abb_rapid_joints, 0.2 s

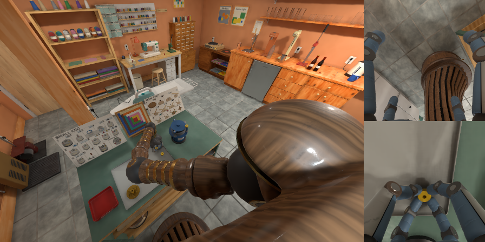R joints -42 56 99 68 -60 -71 10, 715 -209 824, -1 0 -100, 73 -69 0, 21, tips 0 -20 179, 20 0 178, 1 20 178, -20 0 178. L joints 2 -48 51 122 35 -87 150, 49 563 866, 0 0 -100, 97 23 0, 195, tips 0 110 179, 110 0 179, 0 -110 179, -110 0 179. Torso joints 546. Base. Head -36 46. Camera 99 -45 1792, 56 -41 -72, -59 -81 0
T_ROB_R: MoveAbsJ [-42.3,55.5,99.1,68.1,-59.9,-70.7,9.5], vmax, fine, tool0;
T_ROB_R: g_MoveTo 21.0;
T_ROB_R: Set_thumb [0.0,-20.1,178.5];
T_ROB_R: Set_index [20.4,-0.3,178.0];
T_ROB_R: Set_middle [0.5,20.4,178.0];
T_ROB_R: Set_ring [-20.4,0.1,178.1];
T_ROB_L: MoveAbsJ [1.7,-48.3,50.7,121.5,35.4,-86.5,150.0], vmax, fine, tool0;
T_ROB_L: g_MoveTo 195.4;
T_ROB_L: Set_thumb [0.0,109.7,178.8];
T_ROB_L: Set_index [109.8,0.0,178.8];
T_ROB_L: Set_middle [0.0,-109.7,178.9];
T_ROB_L: Set_ring [-109.8,0.0,178.8];
Set_torso [545.7];
Set_base [0.0,0.0,0.0];
Set_head [-36.1,45.8];

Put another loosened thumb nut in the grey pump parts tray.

T_ROB_R: MoveAbsJ [-42.2,55.5,99.2,68.1,-59.5,-70.6,9.3], vmax, fine, tool0;
T_ROB_R: g_MoveTo 22.7;
T_ROB_R: Set_thumb [0.0,-21.3,178.6];
T_ROB_R: Set_index [22.1,-0.2,178.0];
T_ROB_R: Set_middle [0.4,21.7,178.1];
T_ROB_R: Set_ring [-21.7,0.1,178.2];
